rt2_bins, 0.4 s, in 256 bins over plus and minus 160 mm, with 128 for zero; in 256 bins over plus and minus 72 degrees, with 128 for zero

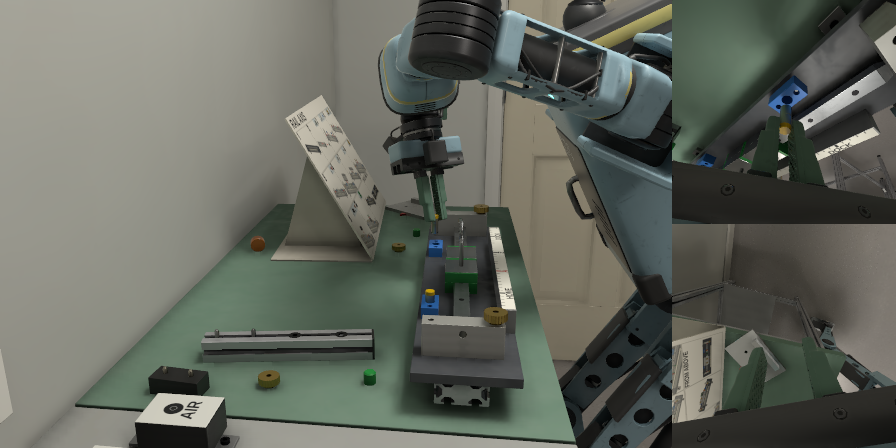R 370 -379 1065, 0 0 -100, -89 -45 0, 36. L 352 194 977, -18 30 -94, -87 -50 1, 11. Base. Camera 327 1233 1268, 17 -94 -28, -98 -17 -3

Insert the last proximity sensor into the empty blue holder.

0 128 128 128 128 128 128 171 127 129 126 128 128 128 255 128 128 128
